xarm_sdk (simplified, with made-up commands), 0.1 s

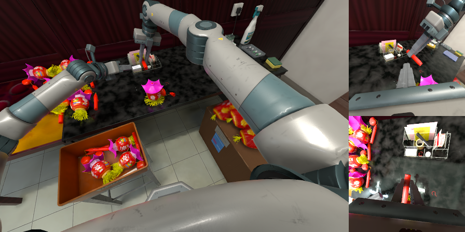R 859 -8 164, 14 32 -94, 14 -94 -30, 20. L 784 73 184, 68 -56 -47, -41 -82 39, 0. Camera 127 -15 614, 55 -14 -82, -24 -97 0
right.set_servo_cartesian([859.2, -8.4, 164.4, -162.2, -9.9, 5.1])
right.set_gripper_position(130)
left.set_servo_cartesian([783.9, 73.5, 184.1, 140.3, -52.7, 6.7])
left.set_gripper_position(0)

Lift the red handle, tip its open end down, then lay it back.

right.set_servo_cartesian([868.4, 4.4, 179.5, -155.1, -10.4, -7.2])
right.set_gripper_position(92)
left.set_servo_cartesian([784.1, 73.2, 184.1, 140.4, -52.8, 6.6])
